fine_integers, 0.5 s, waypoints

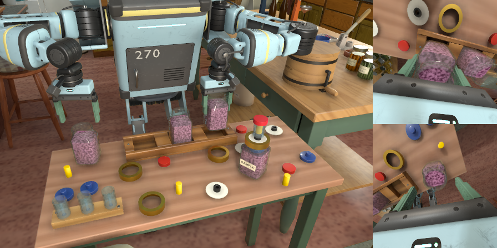R 346 -310 162, 1 0 -100, -25 -97 0, 97. L 350 144 129, 1 0 -100, 1 -100 0, 76. Base. Camera 1166 -198 627, -81 23 -54, 27 96 0
34580,-31008,16230,31155,-4004,124,9684,34963,14378,12869,31380,205,91,7584,0,0,0

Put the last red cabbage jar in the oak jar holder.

34655,-31136,9569,31104,-3868,63,9684,35026,14138,9829,31381,10,82,6300,-3,3,0
